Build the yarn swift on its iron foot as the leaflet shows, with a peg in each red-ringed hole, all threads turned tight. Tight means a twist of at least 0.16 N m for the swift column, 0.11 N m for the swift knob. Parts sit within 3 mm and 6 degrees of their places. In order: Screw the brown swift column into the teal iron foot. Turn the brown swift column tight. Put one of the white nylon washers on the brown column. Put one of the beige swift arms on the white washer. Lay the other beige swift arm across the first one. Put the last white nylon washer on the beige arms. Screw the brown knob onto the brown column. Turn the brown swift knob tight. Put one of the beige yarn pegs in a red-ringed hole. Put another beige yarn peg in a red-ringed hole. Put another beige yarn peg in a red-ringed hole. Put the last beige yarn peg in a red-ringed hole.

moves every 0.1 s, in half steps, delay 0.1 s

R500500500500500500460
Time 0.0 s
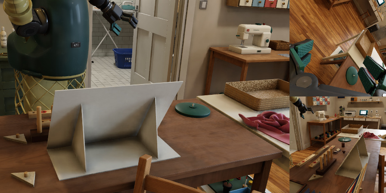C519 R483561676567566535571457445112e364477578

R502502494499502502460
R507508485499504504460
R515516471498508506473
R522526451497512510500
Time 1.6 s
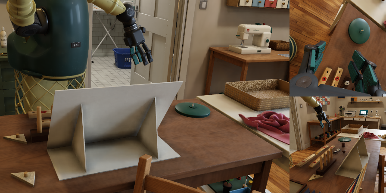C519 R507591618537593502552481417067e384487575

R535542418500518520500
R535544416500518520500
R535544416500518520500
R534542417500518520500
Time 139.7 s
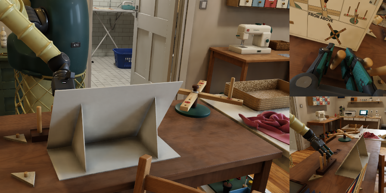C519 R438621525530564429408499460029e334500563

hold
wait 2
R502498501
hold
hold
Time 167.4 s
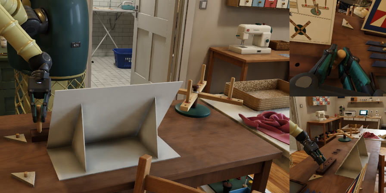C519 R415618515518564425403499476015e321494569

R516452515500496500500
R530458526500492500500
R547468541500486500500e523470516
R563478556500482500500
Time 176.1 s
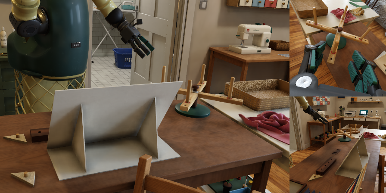C519 R508579631573564474467499405067e390458608

hold
hold
hold
hold
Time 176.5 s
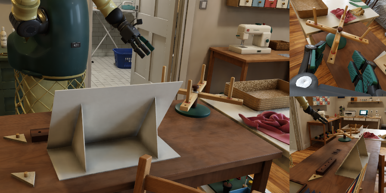C519 R509579631573564474467499405067e390458608

hold
hold
hold
hold
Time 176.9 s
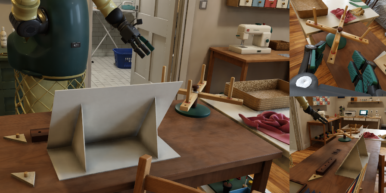C519 R509579631573564474467499405067e390458608

done
